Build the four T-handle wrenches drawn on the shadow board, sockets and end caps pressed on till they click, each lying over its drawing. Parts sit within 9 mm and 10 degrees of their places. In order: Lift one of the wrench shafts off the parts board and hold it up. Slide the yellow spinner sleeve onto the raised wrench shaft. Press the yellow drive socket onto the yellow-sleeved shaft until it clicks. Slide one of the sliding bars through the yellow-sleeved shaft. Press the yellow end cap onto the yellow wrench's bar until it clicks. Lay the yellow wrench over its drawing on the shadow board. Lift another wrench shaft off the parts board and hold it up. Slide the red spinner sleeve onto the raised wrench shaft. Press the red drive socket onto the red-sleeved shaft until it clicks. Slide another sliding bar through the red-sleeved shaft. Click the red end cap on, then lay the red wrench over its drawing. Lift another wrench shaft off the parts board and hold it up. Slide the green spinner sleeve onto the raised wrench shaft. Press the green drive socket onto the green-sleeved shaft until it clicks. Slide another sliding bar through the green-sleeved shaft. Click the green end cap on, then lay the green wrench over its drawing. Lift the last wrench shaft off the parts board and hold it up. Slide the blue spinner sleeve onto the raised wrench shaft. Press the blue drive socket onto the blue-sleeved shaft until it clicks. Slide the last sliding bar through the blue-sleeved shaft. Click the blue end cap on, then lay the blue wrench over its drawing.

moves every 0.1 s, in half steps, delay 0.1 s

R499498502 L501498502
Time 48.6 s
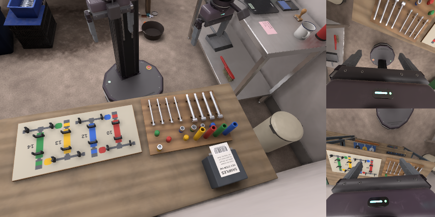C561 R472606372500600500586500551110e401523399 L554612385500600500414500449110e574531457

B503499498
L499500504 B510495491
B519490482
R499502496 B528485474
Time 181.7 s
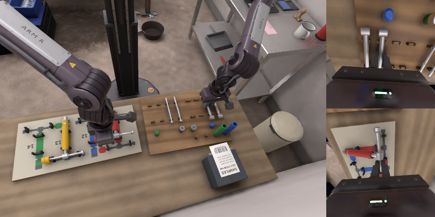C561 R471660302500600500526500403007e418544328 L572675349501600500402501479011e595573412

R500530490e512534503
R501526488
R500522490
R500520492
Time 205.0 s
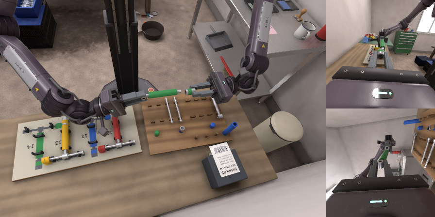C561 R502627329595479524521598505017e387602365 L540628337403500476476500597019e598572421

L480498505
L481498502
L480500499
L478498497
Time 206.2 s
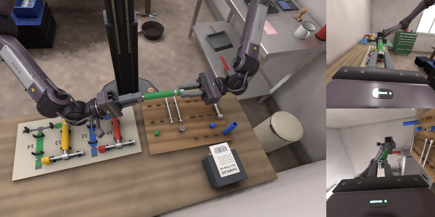C561 R499627327595479523521598505018e385601365 L531629336403499476476500597019e596575420

L463494499
L469494501
L483494504500502502500
L498494508
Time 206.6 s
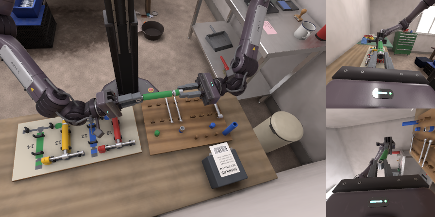C561 R499628327595480523520598505018e385601365 L530629335403498477477500597019e596575419

L508496510500500500500
L514496510
L517498508500500498500
L515498506
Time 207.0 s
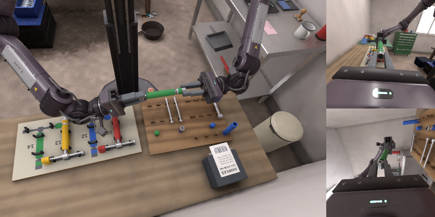C561 R501627329595479524520598505017e386602365 L532628337403498476476500597019e597574421

L512500503500498498500
hold
hold
L498498501500500500500
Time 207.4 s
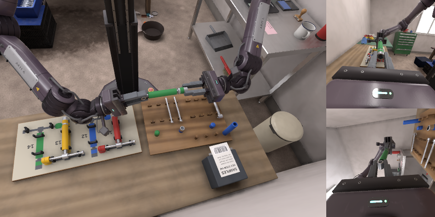C561 R503627329595479524520598505017e387602365 L534628337403498476476500597019e597574421

hold
hold
hold
L498498501
hold
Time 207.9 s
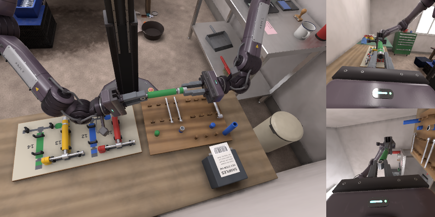C561 R502627329595479524520598505017e387602365 L533628337403498476476500597019e597574421

hold
hold
L498498501
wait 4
L500498502500500500512
hold
hold
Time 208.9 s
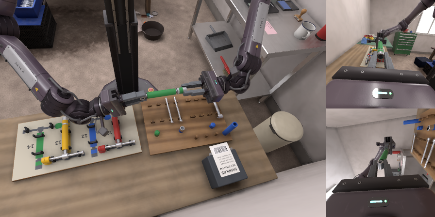C561 R502627329595479524520598505017e387602365 L533628337403498476476500597019e597574421

L497498503
hold
hold
L511500505
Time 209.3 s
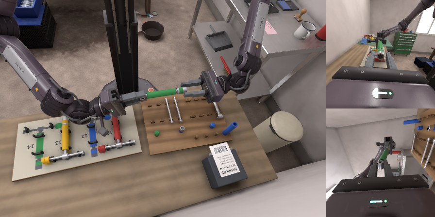C561 R502627329595479524520598505017e387602365 L533628337403498476476500597031e597574421

L541502510500498498500
L554506513503494495500
L545512511513490491500
R499498504499500504500 L520518503524482485491
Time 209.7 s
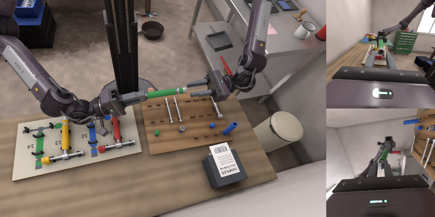C561 R502627329595479524520598505017e387602365 L541629339403501474474499597031e598572423

R497498503495500519500 L493528494536470478500
R498498501489500536500 L478536490544464472500
R498500501485500554500 L476538490546462470500
R496502501484500566500 L478540490549460469500
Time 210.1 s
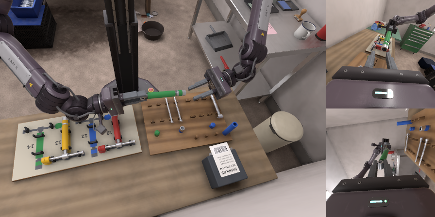C561 R502627329597491525509600502017e383599365 L542634338410519461458483589031e600567431

R494502501483500570500 L479542493549460467500
R492502500483500570500 L481540493549460467500
R488500499482500572500 L483540496551458469500
R486498497482500572500 L482540498551458469500
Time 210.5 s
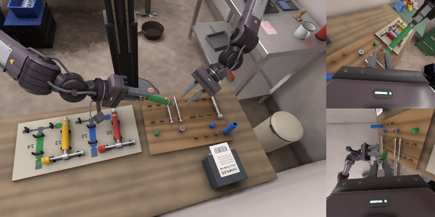C561 R501628329584550521452587488017e380589355 L537644336436560451425467558022e601565433

R486496497483500570500 L484538500549460467500e485540428
R486494499484500564500e593436422 L484536500549460467500
R488494499487500554500e588422433 L483536502549460467500
R488494499490500541500e572424452 L483532504549462469500
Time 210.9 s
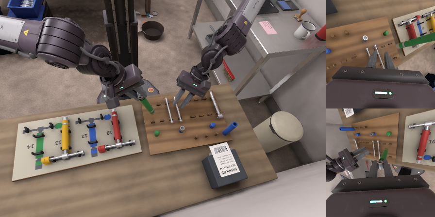C561 R499628328551585513417552479017e396577338 L533652335464585462407471523022e597573419

R489494502493500527500e550442471 L482528506544464472500e432530374
R491494502496502516500e530464485 L482526506539468475500e434506383
R495496503e514484493 L486524507530476478500e443492406
L492524506520484486500e459492439
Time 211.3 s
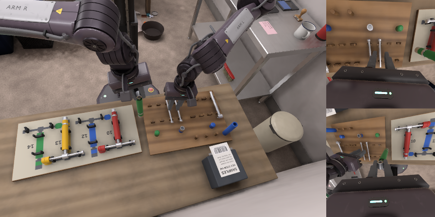C561 R497628328524597506406525477017e408564331 L530659335491599488401490489022e584579393

L497526505510492494500e477496468
L499520504e491498487
hold
L500500502
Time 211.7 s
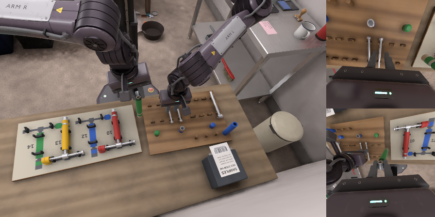C561 R496628328523597506406524477017e408564331 L528665336501600500402501478022e579578385

hold
hold
hold
hold
R497498503
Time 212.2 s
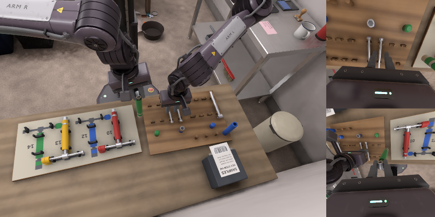C561 R496628328523597506406524477017e408564331 L529665336500600500402500478022e579578385

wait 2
R498496501 L500516502e496498493
L500534502e493496488
L500536500e492502492
L498530501e491508496
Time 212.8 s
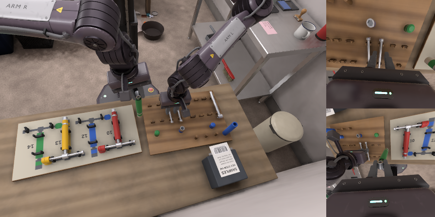C561 R496628328523597506406524477017e408564331 L529669336500600500402500478022e579577384

L497524503
L500516502500500500478
L500510502
L500504502
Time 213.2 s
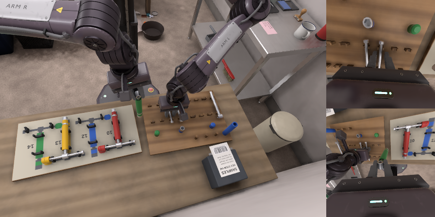C561 R496628328523597506406524477017e408564331 L529675336500600500402500478022e577579384

L500502502
hold
hold
hold
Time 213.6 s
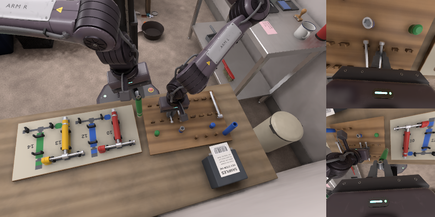C561 R496628328523597506406524477017e408564331 L529676336500600500402500478007e577579384

hold
L498476501500500502500
L495454497499500506500
L489446485495500521500
L479450474491500537500
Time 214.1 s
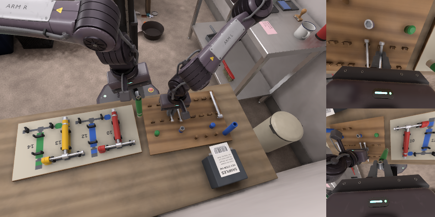C561 R496628328523597506406524477017e408564331 L528670335496600499402496479007e579578385

L474448463488500551500
L472446456488498559500
L471444452485498560500
L471444452485500560500
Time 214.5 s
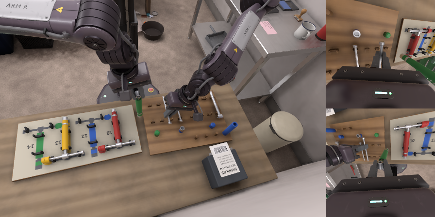C561 R496627328523597506406524477017e408564331 L523660327463593492410463479007e586576394

L471442452485500560500e503508513
L473438452485498562500e495512503
L474438455485498562500
L474438456485500560500
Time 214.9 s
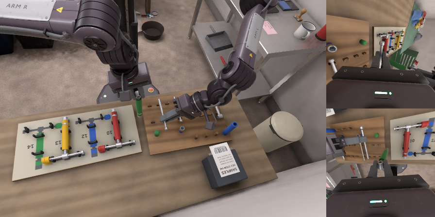C561 R496627328523597506406524477017e408564331 L517647316426565482437424485007e588578398

L475438457485500560500
L477436457488498559500
L476442463489498553500
L470452472490500543500
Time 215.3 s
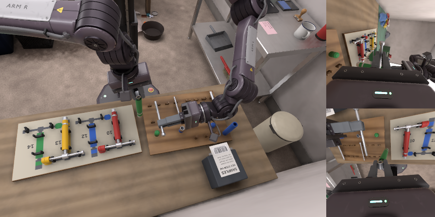C561 R496628328523597506406524477017e408564331 L512632305405519477482402495007e582584395

L456464485493500527500
L445474499497500512500
L452484505499500504500
L466490506
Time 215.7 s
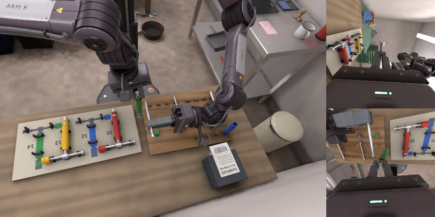C561 R496628328523597506406524477017e408564331 L503626301403501476500400500007e575589391

L483496504
hold
L500498502
hold
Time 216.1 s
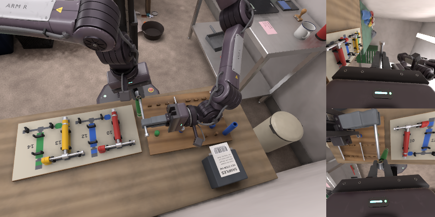C561 R496628328523597506406524477017e408564331 L500625302403500476500400500007e574591392

L497496505
L494494509
L491492512
L492494515498500500500
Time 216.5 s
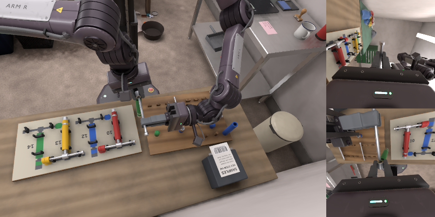C561 R496628328523597506406524477017e408564331 L499624302403500476500400500007e574591392

L494496515
L495496513
R498498501 L495498513
hold
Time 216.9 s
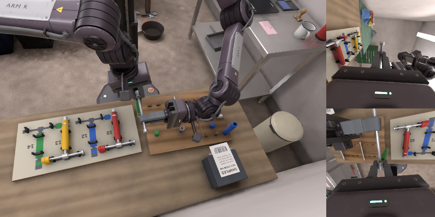C561 R496627328523597506406524477017e408564331 L498624305403500476499400501007e575592395

hold
hold
L492496523
L490496543
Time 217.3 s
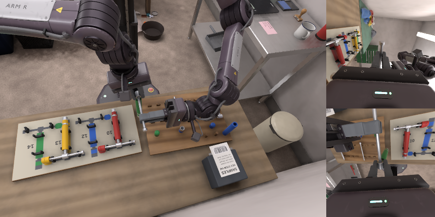C561 R496628328523597506406524477017e408564331 L498624306403500476499400501007e575592396

L487496552e517508539
L487496552501500502500
L487498546
L489498538
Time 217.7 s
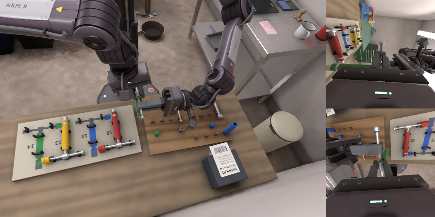C561 R496627328523597506406524477017e408564331 L495624317403500476500400500007e579594405

L491498529
R498500501500500500510 L494498517
R500500502500500500509 L498496510
hold
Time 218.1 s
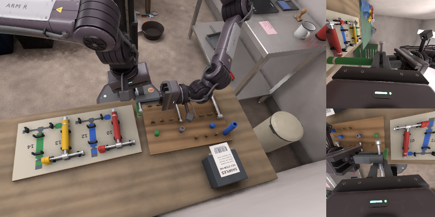C561 R496628328523597506406524477017e408564331 L494624321403500476500400500007e581595410

hold
hold
hold
R497498505
